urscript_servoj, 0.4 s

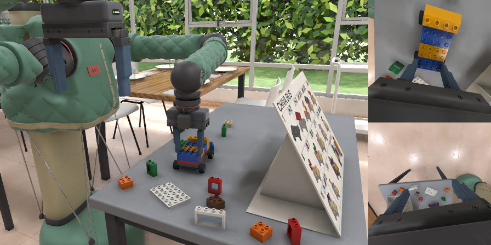R joints 133 85 -109 100 -83 112 -73, 598 -699 1065, 0 0 -100, -100 3 0, 107. L joints 92 -5 -95 85 -88 85 -2, 649 -349 810, 1 0 -100, 100 -4 1, 56. Torso joints 494. Base. Camera 874 -1083 1154, -29 90 -32, 95 30 -2
servoj([2.3159, 1.4895, -1.9061, 1.7457, -1.4465, 1.9594, -1.2735]) # right
rq_move(6) # right
servoj([1.6135, -0.0919, -1.6501, 1.4859, -1.5343, 1.4820, -0.0328]) # left
rq_move(124) # left
set_torso([0.494])
set_base([0.000, 0.000, 0.0000])

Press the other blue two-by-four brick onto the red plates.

servoj([1.6124, -0.0921, -1.6514, 1.4857, -1.5346, 1.4822, -0.0328]) # left
rq_move(99) # left
set_base([0.000, 0.000, -0.0002])
